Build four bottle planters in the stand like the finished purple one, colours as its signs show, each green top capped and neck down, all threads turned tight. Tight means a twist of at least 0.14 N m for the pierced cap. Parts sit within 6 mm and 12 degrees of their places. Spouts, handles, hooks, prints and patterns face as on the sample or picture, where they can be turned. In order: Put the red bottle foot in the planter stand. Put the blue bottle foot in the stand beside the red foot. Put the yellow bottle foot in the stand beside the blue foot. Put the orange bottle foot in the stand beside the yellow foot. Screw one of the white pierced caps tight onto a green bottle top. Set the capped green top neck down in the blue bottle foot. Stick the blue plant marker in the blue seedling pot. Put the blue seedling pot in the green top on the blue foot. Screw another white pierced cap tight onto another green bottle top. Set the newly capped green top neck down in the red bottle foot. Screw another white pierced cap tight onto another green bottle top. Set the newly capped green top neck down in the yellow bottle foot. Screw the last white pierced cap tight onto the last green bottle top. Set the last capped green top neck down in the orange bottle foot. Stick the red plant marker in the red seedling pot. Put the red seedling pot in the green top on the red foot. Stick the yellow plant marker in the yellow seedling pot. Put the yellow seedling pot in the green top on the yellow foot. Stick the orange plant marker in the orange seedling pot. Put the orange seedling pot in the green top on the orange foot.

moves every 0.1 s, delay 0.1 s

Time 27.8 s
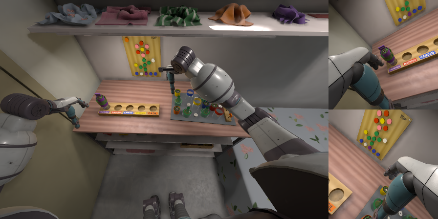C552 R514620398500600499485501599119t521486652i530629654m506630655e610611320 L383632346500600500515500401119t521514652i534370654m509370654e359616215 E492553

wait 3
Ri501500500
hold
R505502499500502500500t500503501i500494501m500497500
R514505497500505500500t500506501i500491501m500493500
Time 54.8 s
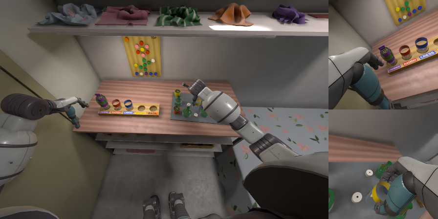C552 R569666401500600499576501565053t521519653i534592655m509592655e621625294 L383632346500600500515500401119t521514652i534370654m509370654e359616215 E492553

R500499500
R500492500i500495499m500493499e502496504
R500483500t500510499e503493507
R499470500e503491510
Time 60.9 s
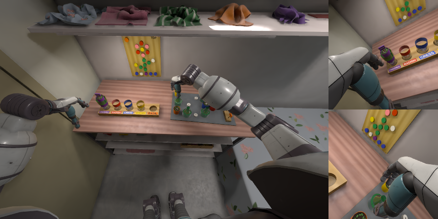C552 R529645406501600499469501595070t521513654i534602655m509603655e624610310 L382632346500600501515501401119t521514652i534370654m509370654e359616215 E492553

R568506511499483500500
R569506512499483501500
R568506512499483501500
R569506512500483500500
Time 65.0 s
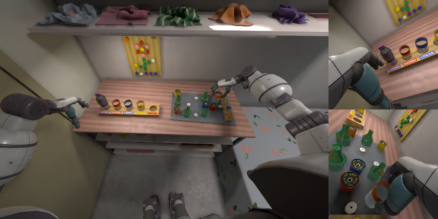C552 R617665420500600500411500545051t521521653i533592654m509592655e643594303 L383632346500600500515500401119t521514652i534370654m509370654e359616215 E492553

R500476500
R500464500
R492455498500501500500e513481497
R480449496499503500500
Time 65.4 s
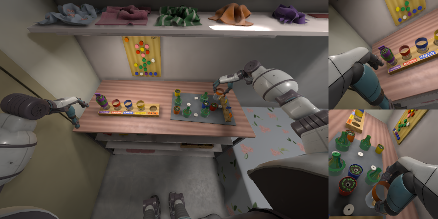C552 R616654420500600500411500545050t521521653i534592654m509591654e645591302 L382632346500600500515500401119t521514652i534370654m509370654e359616215 E492553

R463457492499505500500
R447475489500507500500
R435492487500508501500
R432498487500509501500
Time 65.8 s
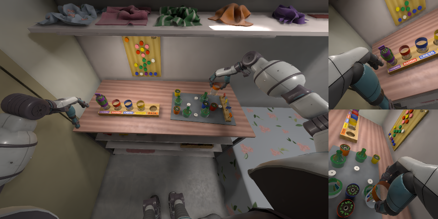C552 R600640417501600499415501552050t521521653i534592654m509591654e650585299 L383632346500600500515500401119t521514652i534370654m509370654e359616216 E492553

R432499487500509501500e497506501
R432500486500509501500e494507505
R432500486500509501500
R431499487500510501500
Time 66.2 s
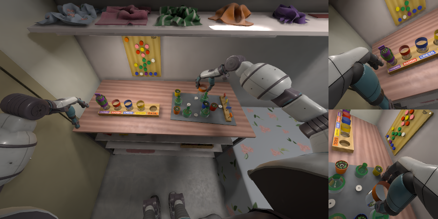C552 R572639411501600499422501563050t521521653i534592654m509591654e649588299 L383632346500600500515500401119t521514652i534370654m509370654e359616215 E492553

R432499487500510500500
R432499487501509500500
R432500487501509501500
R432500486500509501500
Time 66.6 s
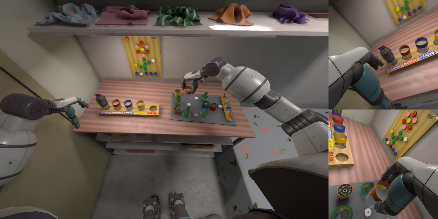C552 R544639405501600499432501573050t521521653i534592654m509591654e641595305 L383632346500600500515500401119t521514652i534370654m509370654e359616215 E492553

R432500486500509500500
R432499487500509500500
R431500487500510500500
R432500487500510500500e450520522
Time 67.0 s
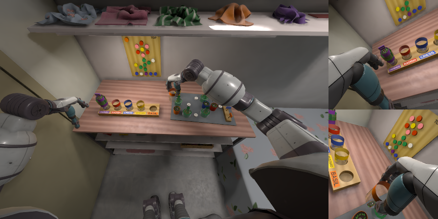C552 R516639400500600499442501581050t521521653i534592654m509591654e625605313 L383632346500600500515500401119t521514652i534370654m509370654e359616215 E492553

R432501486501509500500e448518520
R433504486501509500500e445519518
R444516488500507500500e451520510
R462531492500505500500e467520500
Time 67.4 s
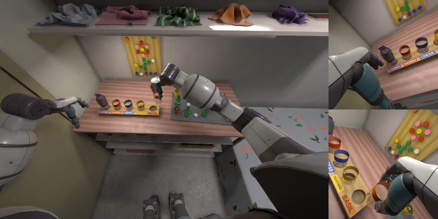C552 R488640394500600499454501589050t522521653i534592654m509591654e603613322 L383632346500600500515500401119t521514652i534370654m509370654e359616215 E492553

R482536497
R494535498
R501522500501500500500
R501511500
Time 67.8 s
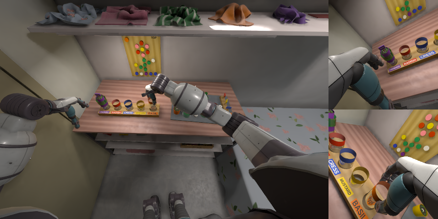C552 R481654393500600499457501590050t522521653i534592654m509591654e594620320 L383632346500600500515500401119t521514652i534370654m509370654e359616215 E492553

hold
hold
hold
R500504500t501508499i499496499m500496499
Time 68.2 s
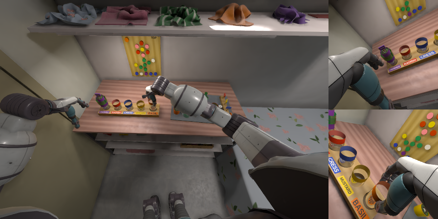C552 R481655393501600499457501590050t522521653i534592654m509591654e594621319 L383632346500600500515500401119t521514652i534370654m509370654e359616215 E492553

R500509500t501506500i499497500m500497500
R500514500
R500515500t501505500i500498500
R500515500m500497499
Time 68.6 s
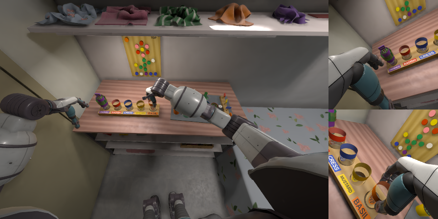C552 R481659393501600499457501590051t522521654i534592655m509592655e594622318 L383632346500600500515500401119t521514652i534370654m509370654e359616215 E492553

R500513500t501504499m500498499
R500510501
R500508500
Rt500504500m500498500
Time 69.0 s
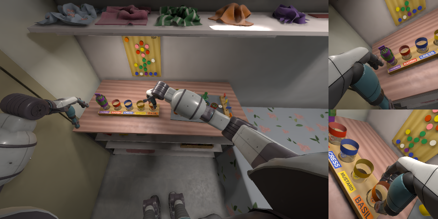C552 R481664393501600499457501590052t522520653i534592655m509592655e594624317 L383632346500600500515500401119t521514652i534370654m509370654e359616215 E492553

hold
hold
Rt500502500i500499500m500499500
R500499500t500500499i499500500m500500499
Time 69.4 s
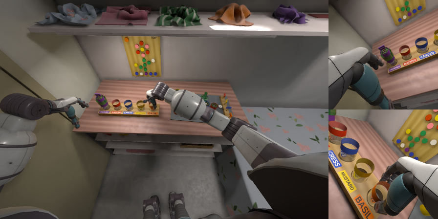C552 R481665393501600499457501590052t522520653i534592655m509592655e594624316 L383632346500600500515500401119t521514652i534370654m509370654e359616215 E492553

Ri500501500m500501500
R500497500t500499500i500501500
R500492500i500501500m500501500
R501484501t500499500i500502500m500502500
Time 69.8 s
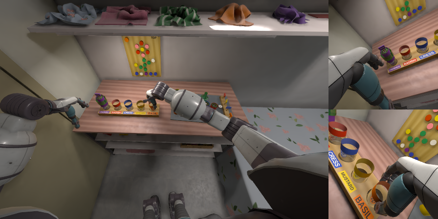C552 R481664393501600499457501590055t522518653i534593655m509593655e594624316 L383632346500600500515500401119t521514652i534370654m509370654e359616215 E492553

R505474502500501500500t500496500i500505500m500505500e504489508
R513467504500504500500t500493500i500509500m500510500e509486509
R532474511500509500500t500495500
R551492517499514500500t500498500
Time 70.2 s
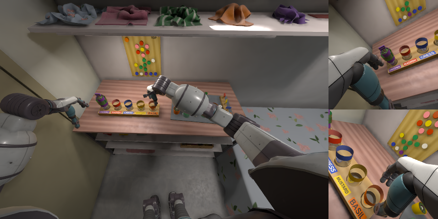C552 R485653394500600500460500592066t522513653i534600655m509600655e596620319 L383632346500600501515501401119t521514652i534370654m509370654e359616215 E492553

R563506522499517500500
R565511523500518500500e531496485
R564513522500518499500
R563514522500518499500
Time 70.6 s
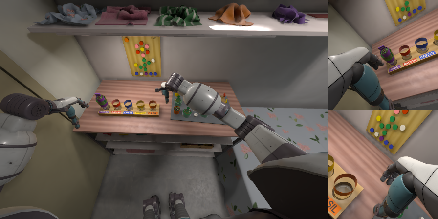C552 R510655403500600499483501599070t522513653i534602655m509603655e607619314 L382632346500600500515500401119t521514652i534370654m509370654e359616215 E492553

R563514522500517500500
R564514522500517500500e522495487
R564513522501518499500e520494489
R563514522501518499500e517495491
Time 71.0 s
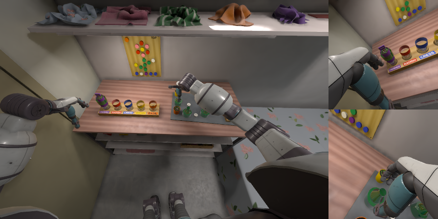C552 R536660412499600498508502600070t522513653i534602655m509603655e617617309 L383632346500600501515501401119t521514652i534370654m509370654e359616215 E492553

R562515521500517499500e514496491
R562513522500517499500e511496493
R556510520501516499500e508496495
R549512516500514499500e506498497
